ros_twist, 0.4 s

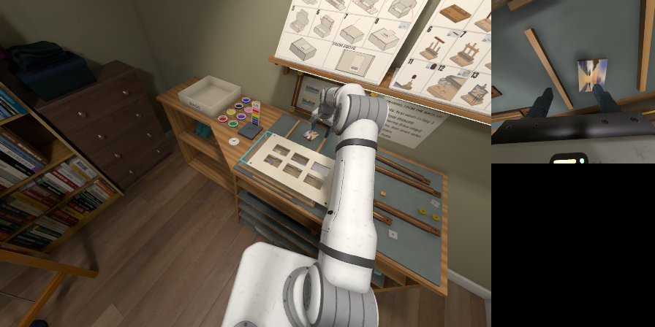R 796 15 893, 17 -11 -98, 53 85 0, 72. Base. Camera -4 173 1526, 59 19 -78, 30 -95 0

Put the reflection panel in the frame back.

twist: {linear: {x: 0.049, y: 0.069, z: -0.038}, angular: {x: 0.01, y: -0.01, z: -0.02}}
gripper: {position: 0.072}
cmd_vel: {linear: {x: 0.000, y: 0.000}, angular: {z: 0.000}}
